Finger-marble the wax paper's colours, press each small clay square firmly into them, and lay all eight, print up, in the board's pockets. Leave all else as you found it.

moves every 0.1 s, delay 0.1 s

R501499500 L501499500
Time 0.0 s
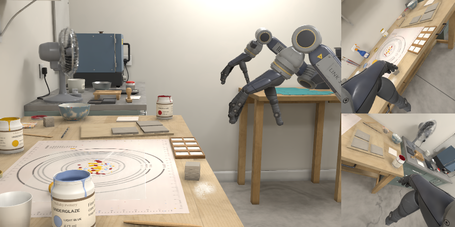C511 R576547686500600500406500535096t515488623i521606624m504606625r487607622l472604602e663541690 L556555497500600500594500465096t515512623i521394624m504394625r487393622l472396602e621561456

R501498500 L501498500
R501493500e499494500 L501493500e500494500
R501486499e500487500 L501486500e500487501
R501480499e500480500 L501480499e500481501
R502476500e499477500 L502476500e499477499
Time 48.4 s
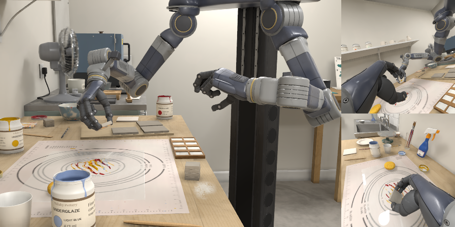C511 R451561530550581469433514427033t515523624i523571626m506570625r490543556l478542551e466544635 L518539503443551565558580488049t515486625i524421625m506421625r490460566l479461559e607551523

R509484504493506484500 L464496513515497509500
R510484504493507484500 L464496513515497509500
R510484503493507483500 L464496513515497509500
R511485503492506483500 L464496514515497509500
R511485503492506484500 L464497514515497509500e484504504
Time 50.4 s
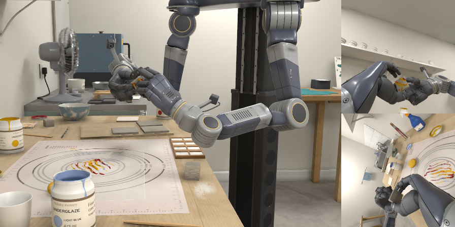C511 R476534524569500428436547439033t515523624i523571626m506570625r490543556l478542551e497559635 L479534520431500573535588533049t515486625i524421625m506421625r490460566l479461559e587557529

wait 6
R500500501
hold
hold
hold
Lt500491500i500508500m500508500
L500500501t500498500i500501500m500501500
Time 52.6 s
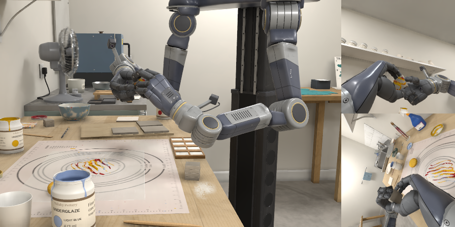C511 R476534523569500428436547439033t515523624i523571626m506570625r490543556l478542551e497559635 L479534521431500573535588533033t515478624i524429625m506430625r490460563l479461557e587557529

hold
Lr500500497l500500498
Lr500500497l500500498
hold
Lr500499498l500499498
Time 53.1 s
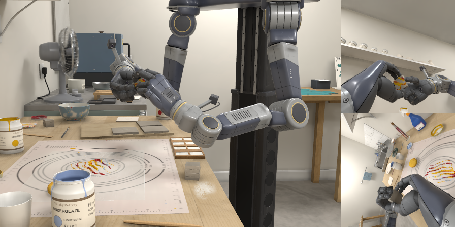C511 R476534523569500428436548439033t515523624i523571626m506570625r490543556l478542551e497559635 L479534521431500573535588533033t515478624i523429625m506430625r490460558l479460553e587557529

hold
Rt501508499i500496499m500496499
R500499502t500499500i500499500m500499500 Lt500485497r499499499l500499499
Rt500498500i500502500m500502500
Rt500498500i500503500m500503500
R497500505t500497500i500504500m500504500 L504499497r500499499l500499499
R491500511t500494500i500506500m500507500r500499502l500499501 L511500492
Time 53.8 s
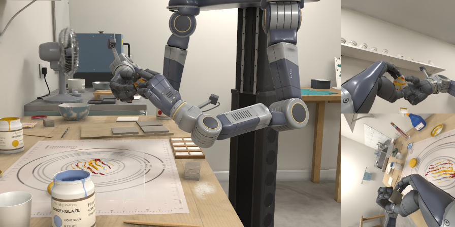C511 R475534525569500428436547439041t515519624i524575626m506575626r490543556l478542551e498559635 L480534519431500573535588533033t515478624i523429625m506430625r490458556l478458551e587557529

R483501519502501500500r500496504l501497503 L515502493496502499500
R474502528505502501500r500499505l500499504e495499508 L514506501490506499500
R468504534508504501500r500499503l500499503e492498510 L511508508486508498500e504493483
R465507536511507502500r500501505l500501504e490497510 L509510513485508497500e504493483
R464508537513508502500l501499504 L508510516484509497500
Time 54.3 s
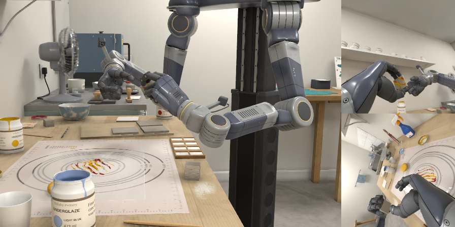C511 R460537539564509424432553449050t515515624i524579626m507580626r490541561l478540555e496559638 L486539521439516577540591513033t515478624i523429625m506430625r490458556l478458551e590555524

R464509537514508502500l501499504 L508510516484509497500
R465509536515508503500r500500502 L508510516484509497500
R465509535515508503500 L508510516484509497500
R464508536515508502500r500499501 L508510516484510497500
R465508537514509502500r500499501e480489515 L508510516485510497500
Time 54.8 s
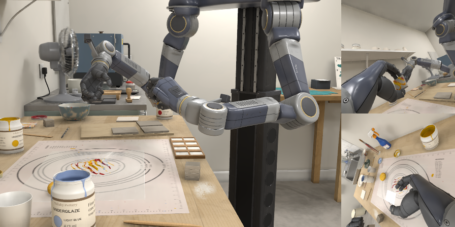C511 R440543559551533420424561477050t515514624i524579626m506580626r490541565l479539559e487555644 L491546529454543578544587478033t515478624i523429625m506430625r490458556l478458551e590552517

R467509537514509503500e483489516 L508510516485509497500
R468509538515508503500 L508510516484509498500
R469508539515508503500 L508510516484509498500
R470509539515509502500 L508510517485509497500e500491487
R471509540515509502500 L508510517485509497500
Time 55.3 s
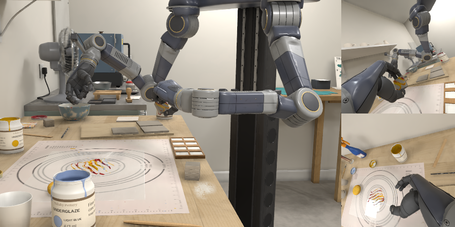C511 R422549580536556426420560506050t515514624i524579626m506580626r490540566l479539559e479549652 L495552538469566568541574447033t515478624i523429625m506430625r490458556l478458551e590548511

R473509541515509503500 L508510517484509497500
R474509542515509503500e492489514 L508511517484509497500
R475509542515508503500e492488515 L509511517484509498500
R475509542515508503500e492489513 L509510517485509498500
R475510541514509503500e492490511 L508511518485509497500
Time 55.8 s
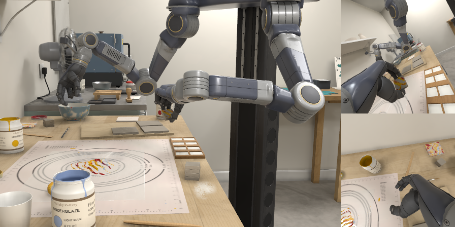C511 R406555604522577440421550535050t515514624i524579626m506580626r490540566l479539559e475543659 L500559546483585550533552421033t515478624i523429625m506430625r490458556l478458551e588544505

R474510541515509503500e492489510 L508511518484509497500
R474509541515509503500e492488508 L509511517484508497500
R474509541515509503500e492489508 L509511517485508498500
R475510541515509503500e492489507 L509511518485509498500
R475509541515509503500e491489506 L509511518484509497500
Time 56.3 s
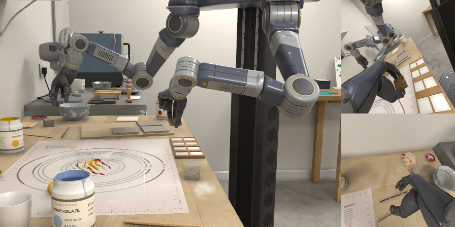C511 R390562630509593463428532562050t515514624i524579626m506580626r490540566l479539559e471537664 L505567556495598521518522404033t515478624i523429625m506430625r490458556l478458551e582539500

R474509541515508503500e491489504 L509512518484509497500
R474510541515508503500e490489502 L508516516486508498500
R474510541515509503500e489488501 L507524513489507498500
R475509540514509503500e487487500 L506526509492505498500
R475507540514509503500e486486497 L503521504
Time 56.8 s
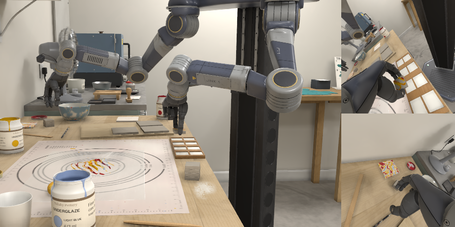C511 R377568652502599486437512577050t515514624i524579626m506580626r490540566l479539559e465531666 L508577562500600500507500400033t515478624i523429625m506430625r490458556l478458551e573536498

R478509534512508503500e486488494 L502512501
R485514523509506501500 L502505500
R493518513
R497517504
R501512500
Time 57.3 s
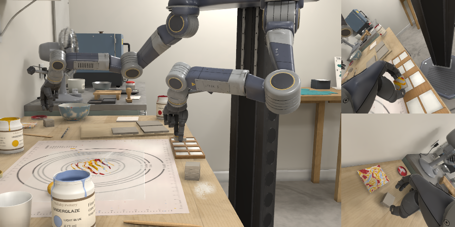C511 R369576664500600499444501583050t515514624i524579626m506580626r490540566l479539559e461528663 L508581562500600500507500400033t515478624i523429625m506430625r490458556l478458551e574536499

R502505499 L501500500
hold
R502499500500501500500
hold
hold
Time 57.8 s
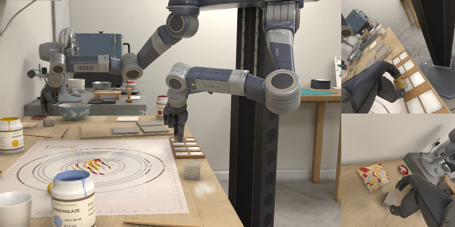C511 R369577664500600500445500583050t515514624i524579626m506580626r490540566l479539559e461528662 L508581562500600500507500400033t515478624i523429625m506430625r490458556l478458551e574536499

hold
hold
R502498499
L502500499
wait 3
R502506500500502500500 L502506501500499500500
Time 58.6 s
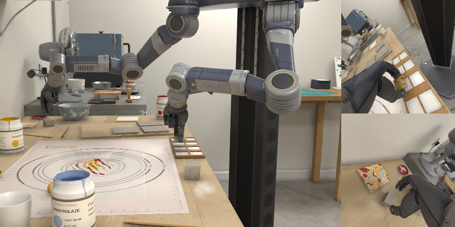C511 R369577663500600500445500584050t515514624i524579626m506580626r490540566l479539559e461528662 L508581562500600500507500400033t515478624i523429625m506430625r490458556l478458551e574537499

R502513500500503500500 L503511501500497500500
R502515500500503500500 L503512500
R502512500 L502509500
R501509500 L501507500
R501507500t500504500i500495500m500495500 L501505500
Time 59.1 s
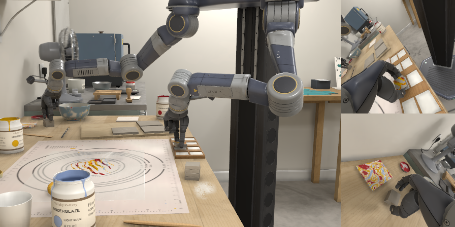C511 R369584663500600499448501585050t515514624i524579626m506580626r490540566l479539559e461530660 L509587562501600500509500400033t515478624i523429625m506430625r490458556l478458551e576539501

R502505500t500512500i500488500m500488500
Rt501505499i500498499m500497499 Lt501489498i500505499m500506498r500499500
Rt500501500i500497500m500497500 Lt500496499i500502499m500502499
R501499500t500501499i500496499m500498499 Lt500501500i500499500m500499500r500501500
Rt501507499i500492499m500494499r500500498l500500499 Lt500502500i500498500m500498500r500501500
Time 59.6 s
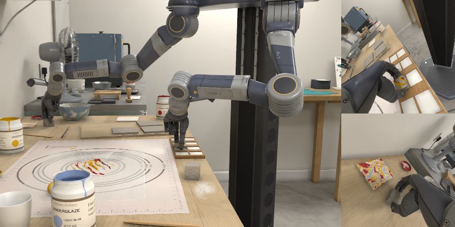C511 R369586663500600500448500585036t515520624i524571625m507572625r490540566l479539559e461530659 L509587562500600500509500400036t515480625i523428625m506429625r490458556l478458551e576539501

Rt501513498i499492499m500492498r500500497l501500497 L501500500t500503500i500496500m500497500
Rt501515497 Lt500504500i500495500m500496500
Ri499493498r500500497l501501497 Lt500505500m500494500r500501502l500502503
Rr500500497l501500497 Lm500494500r500501506l500501503
Ri499492498m499493498 Lt500501500r500501505l501502505
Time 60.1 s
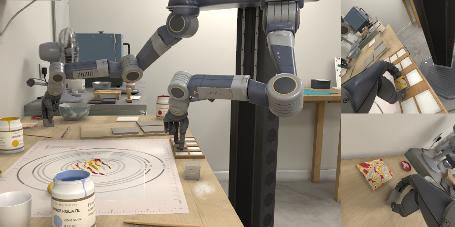C511 R369586663500600500448501585033t515522624i524570625m507570625r490540562l479539555e461530659 L509587562500600500509500400046t515484625i523423625m506423625r490459558l478459553e576539501

Rr500500497l500500498 Lm500497500l501501502
Lr500500502l500500502
Lm501499500r500500502l500500502
Rr499501498l500501498 Lr500500502
L501500502t501499500m501501500r500500502
R502497500 L501500503m500501500r500500502l500500502
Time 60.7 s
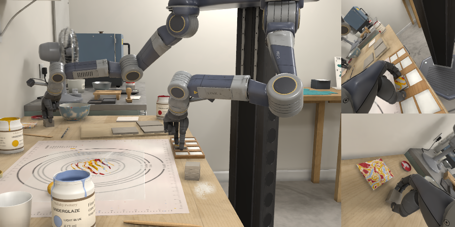C511 R369586663500600500448501585033t515522624i523570625m506570625r490541558l479540552e461530659 L509587562501600500509500400047t515484624i523423625m507421625r490460563l478460557e576539501

R502489500r500501499l500501499 L501500504i501500500r500500502
R501481500 Lm499501500
R501479500 L502500502r500500501
R502481500r500501499l500501500e497493505 L502499501l501501501
R502488500 L502498499t500499500
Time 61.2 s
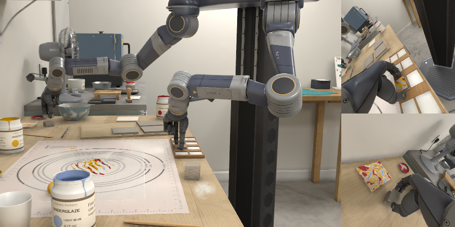C511 R369579663500600499448501585033t515522624i523570625m506570625r490542557l478541551e460528662 L509587563501600500509500400046t515484625i524423625m506422625r490460566l478460559e575539502

R501495500 L501496497
L501492497
L501487498
L502481499t500501500e496492492
L502477499
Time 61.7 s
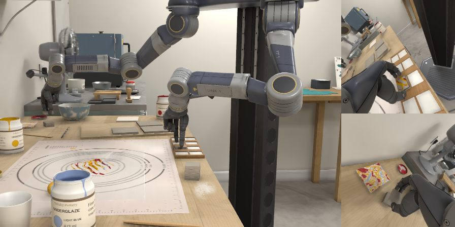C511 R369577663500600500448501585033t515522624i523570625m506570625r490542556l478542551e460528662 L509582562500600500509500400045t515483625i524423625m506422625r490460566l479461560e575537500

L502479499
L502484499
hold
L501497500
hold
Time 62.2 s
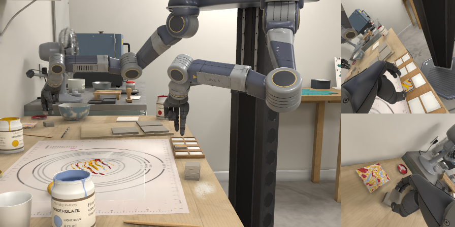C511 R369577663500600499448501585033t515522624i523570625m506570625r490542556l478542551e460528662 L509575562500600500509500400046t515484624i524423625m506422625r490460566l479461560e573535498

L501500500
hold
hold
R503490499501498501500
R505482495501494501500
R511481483501489501500
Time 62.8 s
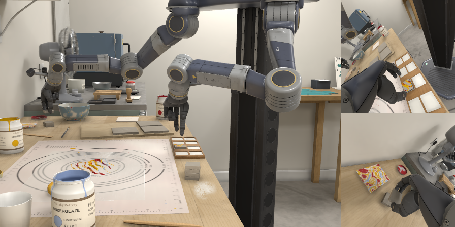C511 R370573662499600500445499583033t515522624i523570625m506570625r490542556l478542551e461528663 L509575562501600500509500400046t515484624i524423625m506422625r490460566l479461560e573535498

R517486471501485500500
R522493462500483500500e514511505
R525498458500482500500e514512504
R525500456500482500500e513513501
R525501455500482499500e511512498
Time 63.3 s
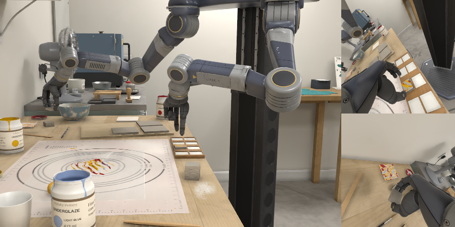C511 R380570642498600501421498562033t515522624i523570625m506570625r490542556l478542551e469535666 L509575562501600500509500400046t515484624i524423625m506422625r490460566l479461560e573535498

R526501455499482499500e510510497
R526501456499482499500e509509497
R525501456500482500500e506508496
R525501456500481500500e504507495
R526501455500481499500e502505494
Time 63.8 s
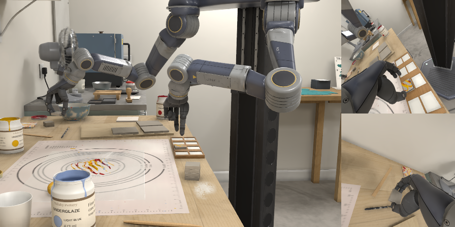C511 R393571618499600501405499531033t515522624i523570625m506570625r490542556l478542551e473540664 L509575562501600500509500400046t515484624i524423625m506422625r490460566l479461560e573535498

R525500455499482499500e500504493
R525500455499482500500e498503493
R526501456500482500500e497502492
R526501456500482500500e495501490
R525501456500482500500e493500489
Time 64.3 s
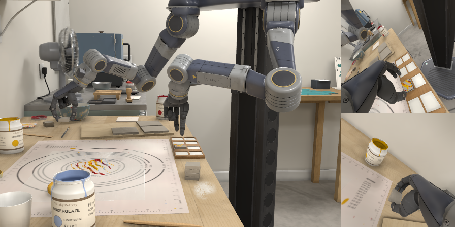C511 R406572593500600500400500497033t515522624i523570625m506570625r490542556l478542551e472541660 L509575562500600500509500400046t515484624i524423625m506422625r490460566l479461560e573535498

R525501456499481500500e491500488
R526501456499481500500e490499487
R526500456500482500500e488497484
R525500456500482500500e486496481
R525501456500482500500e486496480
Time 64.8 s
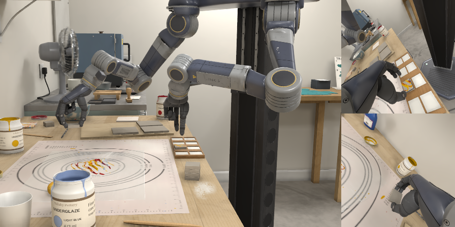C511 R419573568500600500407500463033t515522624i523570625m506570625r490542556l478542551e466540652 L509575562500600500509500400046t515484624i524423625m506422625r490460566l479461560e573535498

R525501456500482500500e486495479
R526500456499482500500e486494477
R526500456499482500500e486493475
R525501456499482500500e487492472
R525501456500482500500e488491470
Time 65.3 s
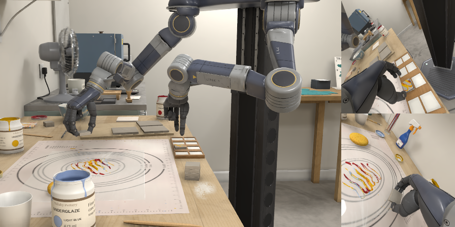C511 R433574544500600500425500434033t515522624i523570625m506570625r490542556l478542551e459537639 L509575562500600500509500400046t515484624i524423625m506422625r490460566l479461560e573535498

R525503456500481500500e489491469
R524507458499482500500e493493470
R519518466499486500500e499498476
R514529477499491500500e504504483
R508529489499495500500
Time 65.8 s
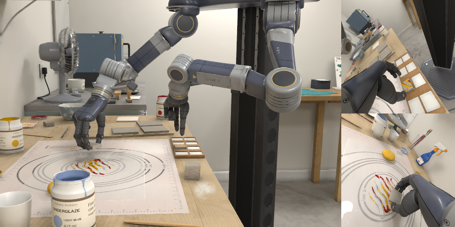C511 R443582523500600500447500415033t515522624i523570625m506570625r490542556l478542551e456534625 L509575561500600500509500400046t515484624i524423625m506422625r490460566l479461560e573535498

R503522497
R500514501
R500509502t500510498i500495499m500495498
R501505501t500504500i500498500m500498500
Rt500499500i500501500m500501500
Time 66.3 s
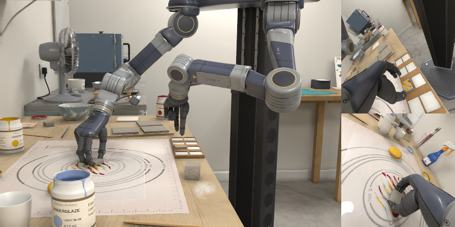C511 R444590522500600500448500414034t514521624i524570625m506570625r490542556l478542551e458537624 L509575562500600500509500400046t515484624i524423625m506422625r490460566l479461560e573535498

Rt500498500i500502500m500502500
R500499501t500497500i500504500m500503500
R500496502t500496500i500504500m500504500
R501492502i500505500m500505500r500500503l501498502
R503490504t501498500m500504500r500499504l500499502
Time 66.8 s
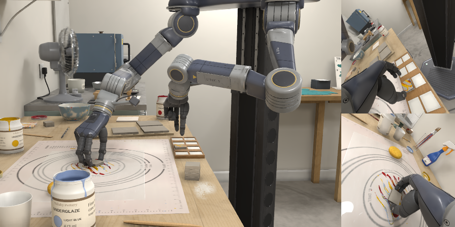C511 R444588523500600500448500415045t514516624i524576625m506576625r490542558l478541552e458537625 L509575562500600500509500400046t515484624i524423625m506422625r490460566l479461560e573535498

R505491508r500500505l501498505
R508494512i500501500r500499504l500499504
R509497514r500500504
R508502512r500500502l500500502
R505505508r500500502
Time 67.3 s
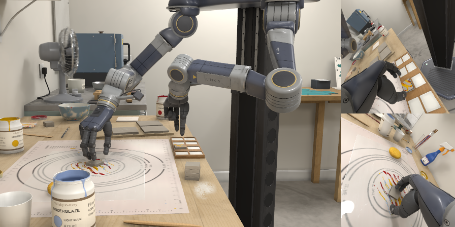C511 R447586528500600500448499415047t515516624i524577625m506577625r490542563l478539557e460539630 L509575562500600500509500400046t515484624i524423625m506422625r490460566l479461560e573535498

R503506504l500500502e500500502
R502507502
R502507502r500499501
R502508503m500501500l501500501
R502509503r500499501
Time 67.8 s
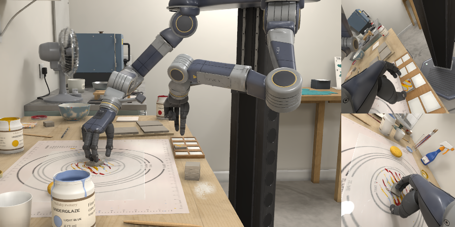C511 R448588529499600498448497415047t515516624i524578625m506578625r490541565l478539559e461540632 L509575562500600500509500400046t515484624i524423625m506422625r490460566l479461560e573535498

R502510503
Rm500500501
hold
hold
R502503501
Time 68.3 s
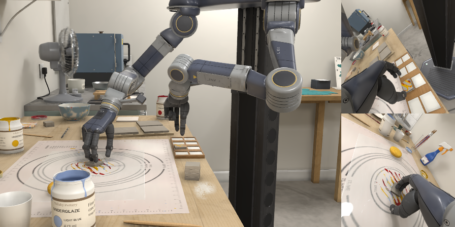C511 R448588529498600497448497415048t515516624i524579625m506579625r490540566l479539559e461540632 L509575562500600500509500400046t515484624i524423625m506422625r490460566l479461560e573535498

R501498500
R499495496m501499501
R497494493
R495495488
R493497485
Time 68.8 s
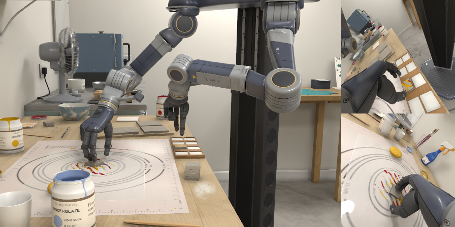C511 R446586526500600500448500415047t515516624i524578625m507578626r490540566l479539559e459538628 L509575562500600500509500400046t515484624i524423625m506422625r490460566l479461560e573535498

R494501488m499500499
R496504493
R499506497
R500507500
R501506501
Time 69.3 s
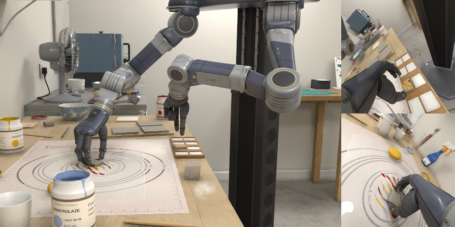C511 R444589522500600500448500415047t515516624i524578625m506578625r490540566l479539559e458537624 L509575562500600500509500400046t515484624i524423625m506422625r490460566l479461560e573535498

R501504501t500504500i500496500m500496500 L501498501t500501500i500498500m500499500
R501503501t500507500i500492500m500493500 L501491500501500501500
Rt500505500i500498500m500498500 L500482498502499501500
Rt500502500i500497500m500498500 L497475492506496501500
Rt500504500i500495500m500496500 L495473487511494502500
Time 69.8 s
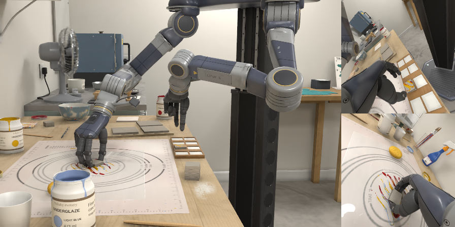C511 R444590522500600500448500415039t515520624i524573625m506573625r490540566l479539559e459538624 L508568560499600504512504401048t515485624i524421625m506421625r490460566l479461560e574534497

R501501500i500495500 L494479484514492503500
Rt500505500i500495500m500496500 L494486483515491503500
Ri500497499m500499499 L493489482516491503500e519509507
R501500501t501512498i499495499m500496499r500500498l500500498 L493490482516491503500
R501492501t501517496i499492498m500493498r500500497e495494499 L493490483516491503500
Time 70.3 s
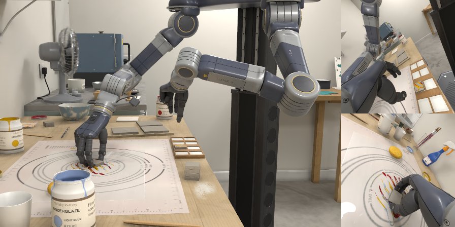C511 R444590522500600500448500415035t515520625i524569625m506570625r490540565l479539559e459538624 L504559552491594532527533410048t515485624i524421625m506421625r490460566l479461560e585539500

R501481501500500499500l501500497 L493490483516492503500
R502467502498502496500r500500497 L493490483515492503500
R504460503496504491500r500500497l501501498 L494490484515491503500
R506466505494505487500l500500498 L494490484516491503500
R508477506493506485500r500500497l500500498 L494490484516491503500
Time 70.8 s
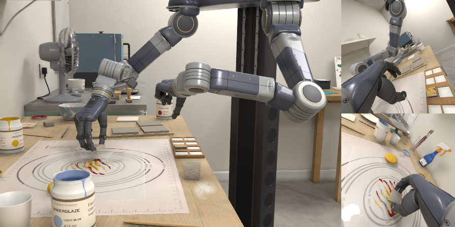C511 R446575523512599494444502417033t515522624i524570625m506570625r490540561l479540555e456535626 L499553543479580556537560429048t515485624i524421625m506421625r490460566l479461560e590545507

R507482506493506484500e502503510 L494491484515491503500
R507483505493506484500r500501497l500501498 L493491484515491503500
R507483505493507484500 L493491484516491503500
R508484506493507483500 L494491484516491503500
R509484506493506483500r499501499l500501498 L494491484515491503500e500505508
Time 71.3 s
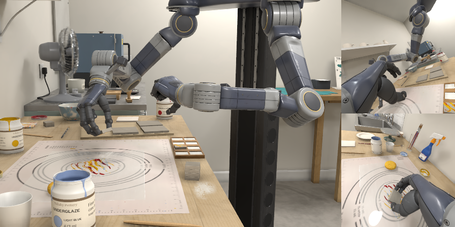C511 R451565525539589478435509424033t515522624i524570625m506570625r491541558l479541553e459538632 L495547534464559572544579457048t515485624i524421625m506421625r490460566l479461560e591550514

R509483506493506484500 L494491485515491503500e500504507
R508484506493506484500 L494490485516491503500
R508484506493506484500r500501499 L493490485516491503500
R508484506493507484500 L493491486515491503500
R509485505493507484500 L494492486515492503500
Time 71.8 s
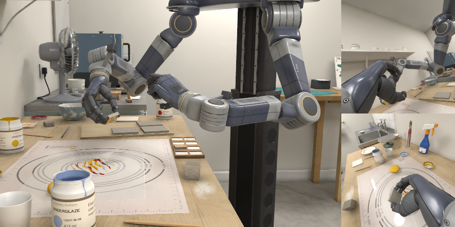C511 R456555527561568458430521431033t515522624i524570625m506570625r490542556l478542551e466544636 L489541525447531579543590493048t515485624i524421625m506421625r490460566l479461560e591553520

R509485505493506484500e512509507 L494491486516491504500
R509484506493506484500e513509507 L494491485516491503500
R509484506493506484500e516510506 L494491486515491503500
R509485506493506483500e518511504 L493491488515492503500
R510485505492506484500e520512503 L490493495512493503500
